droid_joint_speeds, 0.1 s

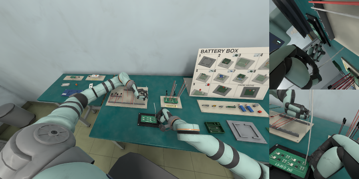R joints 50 31 -63 119 36 -69 105, 405 75 25, -9 54 -84, 96 28 7, 0, tips 18 37 68, 15 40 104, 5 37 63. L joints 40 53 -33 82 -70 94 -24, 491 163 81, 41 -88 -22, 91 41 5, 0, tips 15 -34 91, 16 -44 92, 6 -38 54. Torso joints 195. Base. Head 29 39. Camera 164 42 532, 55 37 -75, 47 -88 -9

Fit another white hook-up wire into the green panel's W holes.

[0.00, 0.00, 0.00, 0.00, 0.00, 0.00, 0.00, 1.00, 0.000, 0.000, 0.000, 0.000, 0.000, 0.000, 0.000, 0.000, 0.000, -0.01, 0.03, 0.00, -0.05, 0.00, 0.06, -0.08, 1.00, 0.000, 0.000, 0.000, 0.000, 0.000, 0.000, 0.000, 0.000, 0.000, 0.000, 0.000, 0.000, 0.00, 0.00, 0.00]
